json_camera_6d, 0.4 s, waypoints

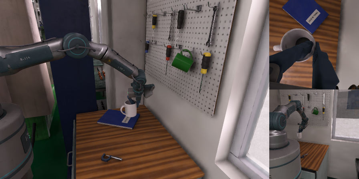R 12 105 1104, -6 70 71, 99 -5 13, 6. Camera 757, 1 -93 -35
{"arm": {"position": [0.012, 0.105, 1.104], "rotation": [-0.128, -0.715, 0.687, 0.990, -0.049, 0.134], "gripper": 0.006}}

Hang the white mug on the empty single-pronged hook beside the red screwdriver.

{"arm": {"position": [0.004, 0.032, 1.108], "rotation": [-0.556, -0.601, 0.575, 0.831, -0.421, 0.364], "gripper": 0.000}}
